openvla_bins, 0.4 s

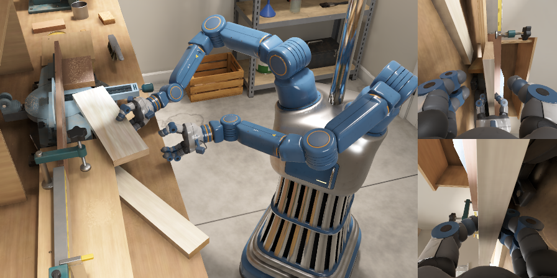R -293 -59 1471, -71 50 -50, 5 74 67, 19, tips 0 -21 114, 15 20 116, -15 20 116. L -134 12 1386, -96 23 -19, -5 -76 -65, 60, tips 0 42 116, 15 -40 118, -15 -40 118. Camera 1808, 0 -77 -64

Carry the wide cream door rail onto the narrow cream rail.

142 125 132 127 122 121 9 128 123 131 129 131 131 129 132 130 120 127 131 128 130 130 134 128 128 128 128 128 128 128 128 128
